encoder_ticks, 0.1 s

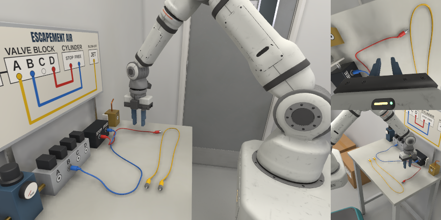R joints 15 38 102 -1 39 72, 583 -141 76, 0 -1 -100, -100 -7 0, 28. Torso joints 553. Base. Camera 219 510 418, 33 -88 -36, -93 -36 4
2215,2486,3214,2032,2492,2870,28,553,0,0,2048

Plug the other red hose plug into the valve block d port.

2243,2479,3232,2029,2482,3050,28,553,0,0,2048
